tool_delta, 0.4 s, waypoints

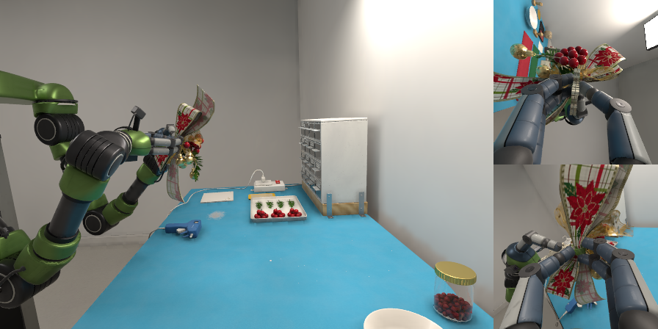R -197 47 714, 62 8 78, 73 31 -61, 4, tips 0 -10 142, 12 16 147, -12 7 144. L -207 53 763, 53 -4 -85, 3 -100 6, 3, tips 0 10 144, 12 -10 146, -12 -10 146. Camera 364, -1 17 99, 100 6 0

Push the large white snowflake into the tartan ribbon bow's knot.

R500500500500500500496t500518491i500480491m500488495 L500500500500500500510t500505502i500495501m500497501
